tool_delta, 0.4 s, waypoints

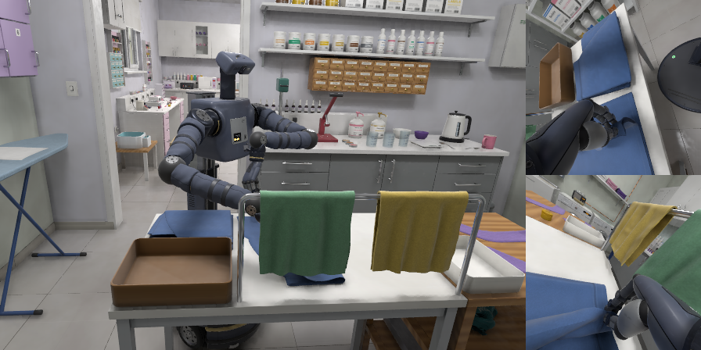R 153 543 881, 31 95 -3, 88 -30 -37, 0, tips 16 31 124, 22 46 124, 6 45 125, -12 47 122, -28 49 109. L 3 498 1283, 48 88 4, 72 -42 55, 0, tips 16 -55 121, 21 -69 126, 4 -70 125, -13 -65 121, -28 -66 109. Base. Camera 614, 1 31 95, 100 -4 0

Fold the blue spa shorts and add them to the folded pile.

R497496506500500500500t503529488i497485492m499493496r500500500l500500500 L504491508499499500500t503480488i499517495m500508497r500499501l500500500 B500500500
